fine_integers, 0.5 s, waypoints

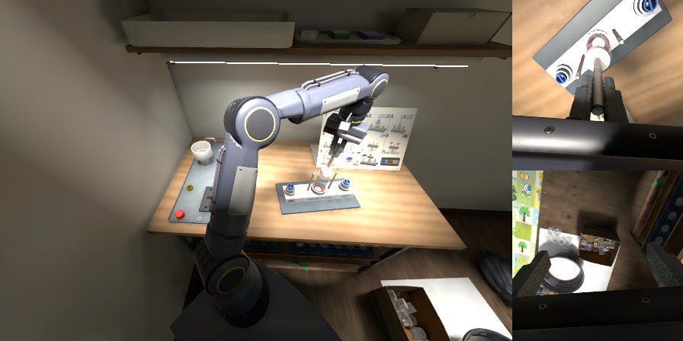R 326 -345 242, 0 0 -100, 47 88 0, 110. L 535 157 261, 0 0 -100, -6 100 0, 11. Base. Head 43 47. Camera 31 54 647, 50 46 -73, 68 -73 0
32608,-34476,24171,-7644,-30436,41,11000,53467,15739,26113,1016,-31399,4,1148,0,0,0,7496,8241

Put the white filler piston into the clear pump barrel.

32618,-34499,24159,-7646,-30440,46,11000,53415,15787,25212,1016,-31398,4,868,0,-1,0,7486,8240
